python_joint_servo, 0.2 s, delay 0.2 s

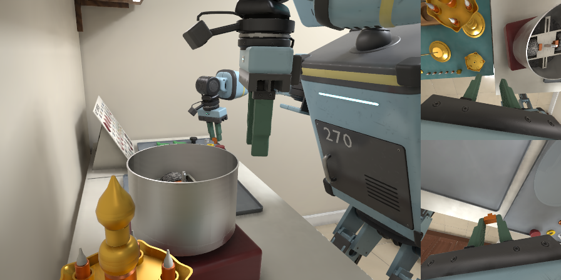R joints 128 109 -105 123 87 -102 -12, 245 -531 937, -19 -2 -98, 44 -89 -7, 25. L joints 144 35 -100 94 -65 96 -144, 493 178 1147, 0 0 -100, -37 -93 0, 40. Torso joints 431. Base. Camera 699 511 1261, -37 -89 -28, -93 38 2
right.servo_j([2.232, 1.899, -1.835, 2.148, 1.517, -1.777, -0.203])
right.gripper.move(0.025)
left.servo_j([2.520, 0.618, -1.745, 1.637, -1.133, 1.681, -2.519])
left.gripper.move(0.040)
torso.move(0.431)
base.move(0.000, 0.000, 0.000)

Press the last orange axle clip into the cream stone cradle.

right.servo_j([2.256, 1.599, -1.775, 2.199, 1.699, -1.826, -0.083])
right.gripper.move(0.000)
left.servo_j([2.521, 0.618, -1.744, 1.638, -1.133, 1.681, -2.519])
